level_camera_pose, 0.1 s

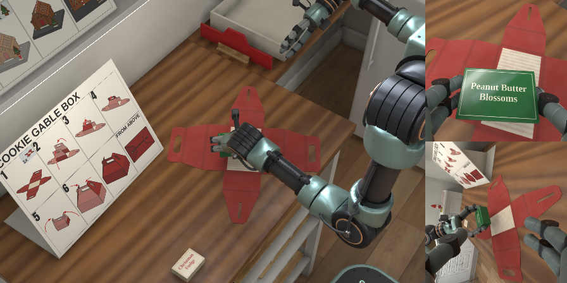R 203 1214 1372, -68 50 -54, 16 81 56, 69, tips 0 -44 146, 12 42 146, -12 42 146. L 54 1328 1124, -9 76 64, 99 1 13, 78, tips 0 51 145, 12 -45 147, -12 -45 147. Base. Camera 2280, 0 76 65, 100 0 0
R551803593432550446516581556069t500500500i500500500m500500500 L514832531491576564599501513078t500500500i500500500m500500500 B500500500

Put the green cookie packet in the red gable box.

R551803593432550446516581556070 L519833539502576564600500497063t500485499i500513499m500510499
